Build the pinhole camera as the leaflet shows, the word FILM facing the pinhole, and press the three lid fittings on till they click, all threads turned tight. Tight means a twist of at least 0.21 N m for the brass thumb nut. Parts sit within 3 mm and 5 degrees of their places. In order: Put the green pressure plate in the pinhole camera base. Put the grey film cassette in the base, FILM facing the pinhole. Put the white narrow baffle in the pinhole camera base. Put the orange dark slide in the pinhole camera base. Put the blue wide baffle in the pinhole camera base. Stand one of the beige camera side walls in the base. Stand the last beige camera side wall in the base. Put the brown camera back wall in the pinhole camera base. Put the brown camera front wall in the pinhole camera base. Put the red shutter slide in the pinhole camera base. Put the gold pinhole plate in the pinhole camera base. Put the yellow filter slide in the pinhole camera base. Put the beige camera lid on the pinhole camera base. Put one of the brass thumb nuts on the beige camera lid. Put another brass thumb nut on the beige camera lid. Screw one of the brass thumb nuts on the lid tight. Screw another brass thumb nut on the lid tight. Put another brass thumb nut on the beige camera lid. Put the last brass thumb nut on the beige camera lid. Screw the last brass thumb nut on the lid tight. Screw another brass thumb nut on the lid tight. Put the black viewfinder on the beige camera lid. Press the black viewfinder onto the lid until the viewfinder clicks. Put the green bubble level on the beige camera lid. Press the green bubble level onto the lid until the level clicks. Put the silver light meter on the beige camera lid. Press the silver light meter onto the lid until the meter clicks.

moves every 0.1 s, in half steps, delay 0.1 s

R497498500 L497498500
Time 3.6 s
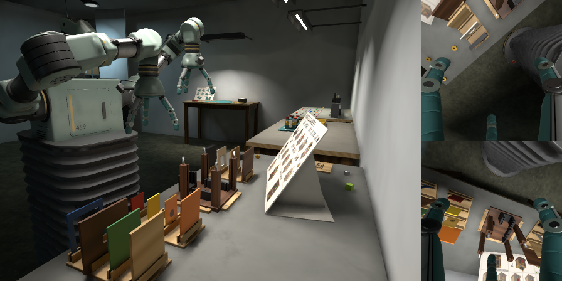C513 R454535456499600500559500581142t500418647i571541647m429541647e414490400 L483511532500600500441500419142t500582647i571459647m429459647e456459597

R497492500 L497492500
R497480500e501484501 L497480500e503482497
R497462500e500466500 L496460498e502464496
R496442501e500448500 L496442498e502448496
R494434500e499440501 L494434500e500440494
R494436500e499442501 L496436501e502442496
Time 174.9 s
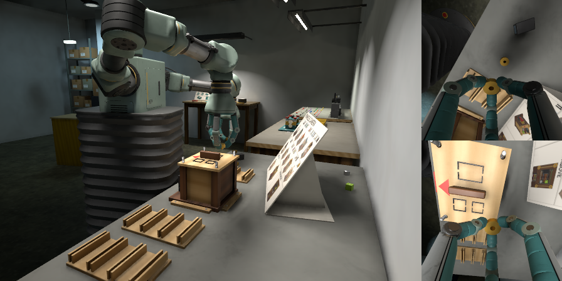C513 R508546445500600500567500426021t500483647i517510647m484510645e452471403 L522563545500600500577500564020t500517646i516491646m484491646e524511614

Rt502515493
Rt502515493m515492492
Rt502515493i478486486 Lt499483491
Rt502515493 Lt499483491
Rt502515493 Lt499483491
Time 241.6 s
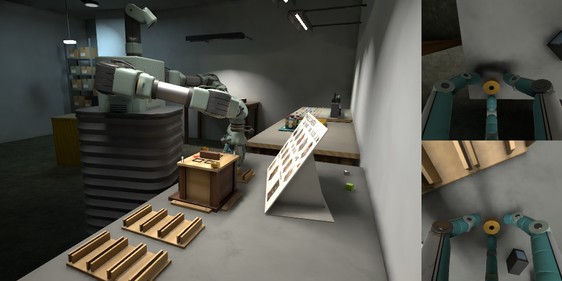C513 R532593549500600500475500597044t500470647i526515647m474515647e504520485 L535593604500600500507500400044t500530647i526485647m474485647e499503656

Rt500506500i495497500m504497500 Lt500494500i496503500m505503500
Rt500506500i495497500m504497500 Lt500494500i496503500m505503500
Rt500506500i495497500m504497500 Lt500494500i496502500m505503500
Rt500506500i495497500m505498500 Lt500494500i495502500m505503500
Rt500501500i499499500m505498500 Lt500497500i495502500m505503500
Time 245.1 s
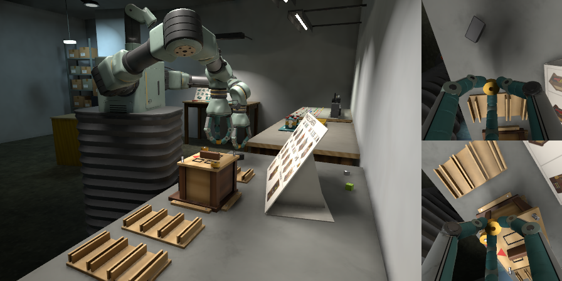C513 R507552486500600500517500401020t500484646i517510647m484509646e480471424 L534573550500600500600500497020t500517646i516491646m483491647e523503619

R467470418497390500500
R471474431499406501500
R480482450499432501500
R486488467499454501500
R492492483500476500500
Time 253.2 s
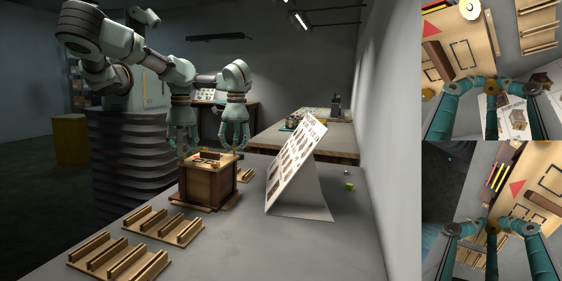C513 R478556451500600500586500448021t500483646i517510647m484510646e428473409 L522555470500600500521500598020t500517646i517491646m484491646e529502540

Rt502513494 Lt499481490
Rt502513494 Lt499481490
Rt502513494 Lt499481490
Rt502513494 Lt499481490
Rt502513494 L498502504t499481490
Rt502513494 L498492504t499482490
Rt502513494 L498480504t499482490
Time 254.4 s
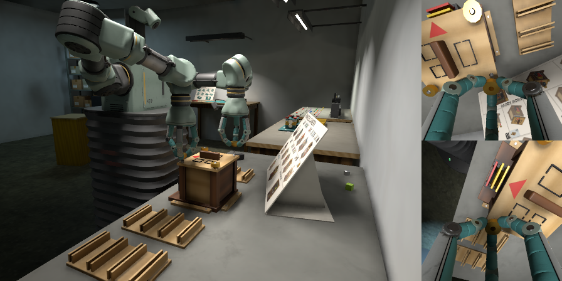C513 R478556451500600500586500448021t500483646i517510647m484509646e428473409 L522551470500600500521500598020t500517646i516491646m484491646e529499540

Rt502513494 Lt499481490
Rt502513494 Lt499481490
Rt502513494 L498498504t499481490
Rt502513494 L498506504501500501500t499481490
Rt502513494 L498516507t499481490
Rt502513494 L497522506503500503500t499481490
Rt502513494 L498522504t499481490
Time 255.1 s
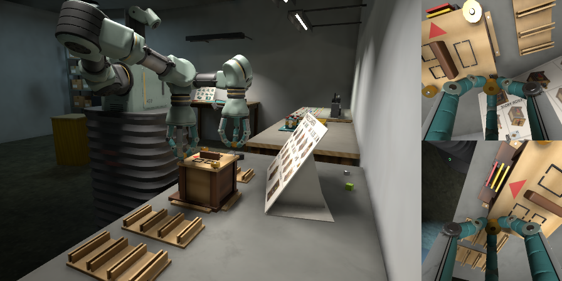C513 R478556451500600500586500448021t500483646i517510647m484509646e428473409 L521552470499600501521499598020t500517646i516491646m484491646e529500539

Rt502513494 L498520504t499481490
Rt502513494 L498516504t499481490
Rt502513494 Lt499481490
Rt502513494 Lt499481490
Rt502513494 Lt499481490
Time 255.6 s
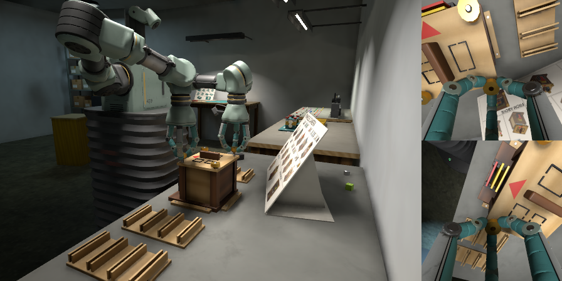C513 R478556451500600500586500448021t500483646i517510647m484509646e428473409 L521556471499600502521498598020t500517646i516491646m484491646e529503540

Rt502513494 Lt499481490
Rt502513494 Lt499481490
Rt502512494i480488488m516494492 L500498503t499483491i478511486m525514483
R500502503t501510496i482489490m514496494 L500502503t499485493i480509489m523513486
R500506503t501509496i484490491m512497495 L499506501t499487494i483508491m521511488
R498510504t501508496i485490491m511497495 L497508503t499488495i485507492m519510489
R497510503500508500500t501508496i486491492m510497495 L497508503500508500500t499489495i486507493m518510490
R497506503500548500500t501508497i486492493m510497496 L498506504499550501500t499489495i486506493
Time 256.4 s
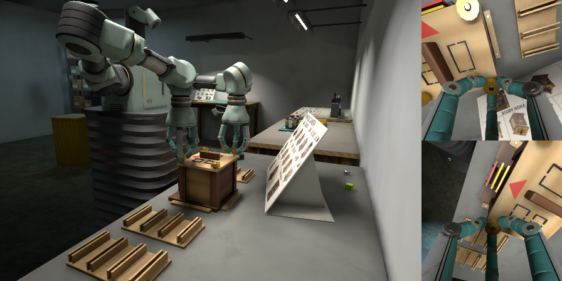C513 R478557451500600500586500448021t500483647i517510647m484510646e429473409 L522557470499600502521498598021t500517646i516490646m484491646e529504539

R499502501500592500500t501508497 L498502504499598501500t499490496i487506494m517509491
R499500501500628500500t501509496i484492492m511496495e502518496 L498498504497636503500t499490496m517509491e499480499
R499500501500642500500t501510495i482492491m512494494 L497498503499650501500t499490495i488506494m517508491
R499500501499646499500t501511495 L497498503498652504500t499490495
R499500501499648499500t501511496 L497498503498654504500t499490495
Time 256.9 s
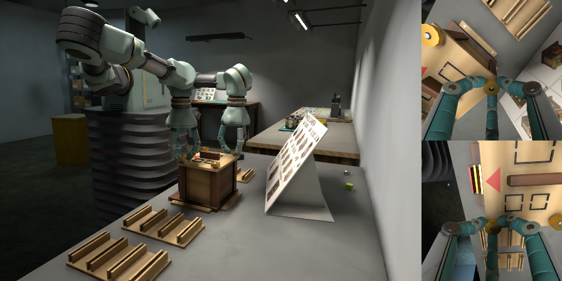C513 R479558452500600500540500408021t500482647i518509647m485510646e428476408 L522558471499600502577500564021t500518646i516490646m483491646e529501540

R497500500500648500500t501511496m511494495 L497498503498654504500t499490496i489507495
R497500500500648500500t501511495 L497498503497654503500t499490496m517507492
R496500501500646500500t501511495i482493491 L496498504497652503500t499490496
R496500501499646501500e500520494 L497498506497652503500
R496500501500646500500 L497498506497654503500
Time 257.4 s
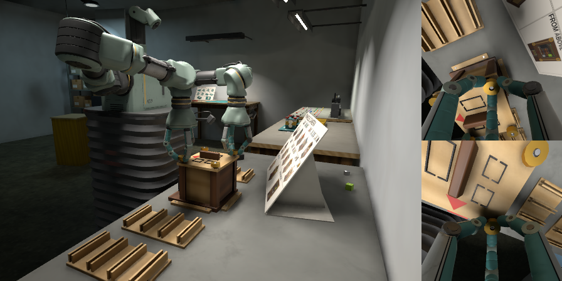C513 R479558452500600500448500415021t500482647i517508646m484509646e428482407 L522558470499600502595502469021t500518646i517490646m483491646e529494539

R494500500500648500500 L497498506499654501500
R493500501500648500500 L497496506499654501500e496488496
R493500501500648500500 L497498506500654503500
R494500503500646503500 L497498506498654504500
R494498503500646503500 L498498504498654504500
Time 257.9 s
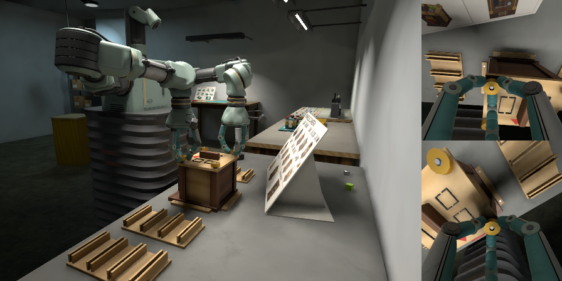C513 R479558451501600500401501514021t500481647i516509646m483509646e427487406 L522558470499600502503502400021t500518647i517491646m483491646e528490539

R494498503501646501500e500524497 L498496504497652503500
R494500503500648500500 L498496504497652503500
R494500505500648500500 L498496504497654503500
R494498505500646500500 L498498504499654501500
R496498504500646500500 L500498506499654501500
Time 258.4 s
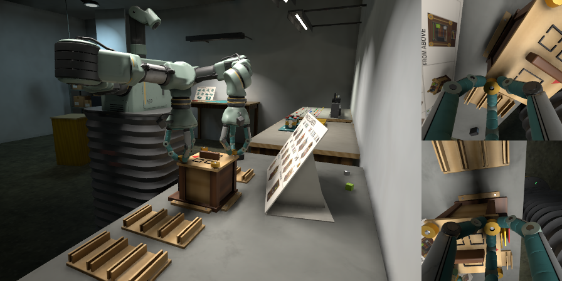C513 R479558451501600500464500593021t500482647i516509646m483509646e427492405 L521558470499600502411500454021t500518647i517491646m483491646e527487539

R496498504501646501500e503524500 L500496506499654501500
R496498504501646501500 L500496506498654504500
R497498506501640501500t501508497i488494495m510496496 L498498504498646504500t499492497i491505496m513506494
R497498506500602500500t500503499i496498499m503498499 L500498503499606501500t500497499i497502499m504502498
R498498504500558500500t500499500i501500500m499500500 L498498504499560501500t500501500i501500500m499500500
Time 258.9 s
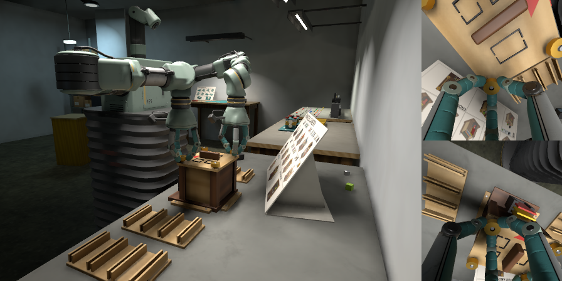C513 R478558451500600500564500577021t500482647i516510646m483509646e427497405 L521558470499600502420498560022t500518647i517491646m484491646e527484539

Rt500498500i502501500m498501500 Lt500502500i502499500m498499500
R498500504500506500500t500497500i503501500m498502500 L498498504500506500500t500503500i503498500m497498500
Rt500496500i504502500m497502500 L500498503t500504500i503498500m497498500
Rt500493500i505502500m495503500 Lt500506500i505497500m496497500
Rm497502500 Li503498500
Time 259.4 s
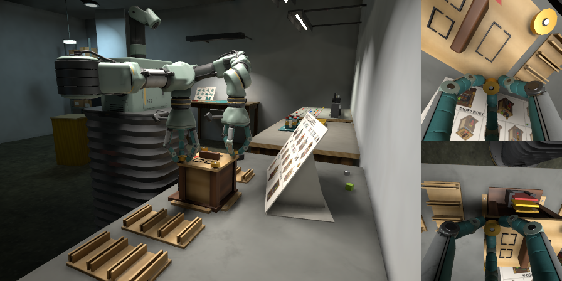C513 R478559452500600500581500558028t500479647i519511647m480511647e427499405 L521558471499600502438498579029t500522647i520489647m480489647e526483538

R499496501
R499496501500484500500t500499500 L498496504500486500500
R500496503500442500500 L498496504500442500500
R500496503499396501500 L498496504501396499500e503516500
R500496503499364501500 L498498504501364499500
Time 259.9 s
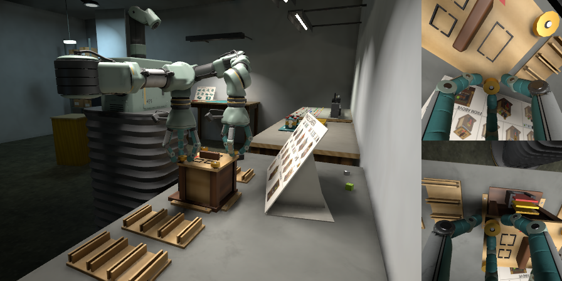C513 R478558451500600500575500566037t500473647i523513647m477513647e427499404 L522558470499600502432498573037t500527647i523487647m477487647e526483538

R500496503500352500500 L498498504502354496500
R500498503500348500500e503472503 L498498504502352496500
R498498504500348500500 L497496503502350496500
R497498503500348500500 L497496503501350499500
R498496504500350500500 L498498504501350499500
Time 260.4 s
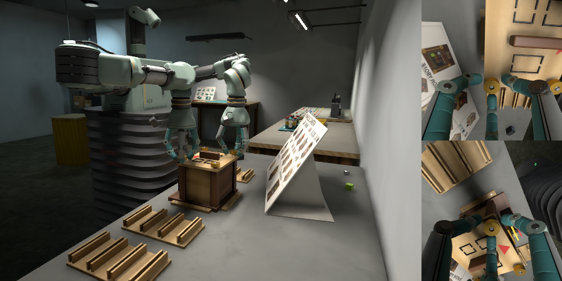C513 R479558451500600500481500598037t500473647i523513647m477513647e427493405 L521558471499600502402499479037t500527647i523487647m477487647e527486539

R500496503500350500500e505470506 L498498504501352499500
R500496503500350500500 L498498504502352496500
R500496503499348501500 L497496503502352496500e502524496
R497496503500348500500 L498496504503350497500
R500496503500348500500 L497496503503350497500
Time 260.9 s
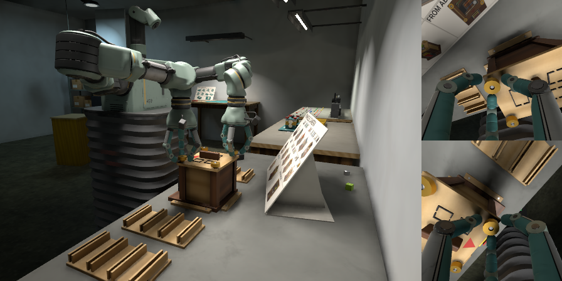C513 R479558451500600500404500528037t500473647i523513647m477513647e427487406 L522558471499600502474501404037t500527647i523487647m477487647e528489539

R499498501500350500500 L498498504503350497500
R500498503500350500500 L497498503502350496500
R497496503500350500500e503474506 L497498503502352496500
R498496504500348500500 L498498504502352496500
R498496504500348500500 L498496504501352499500
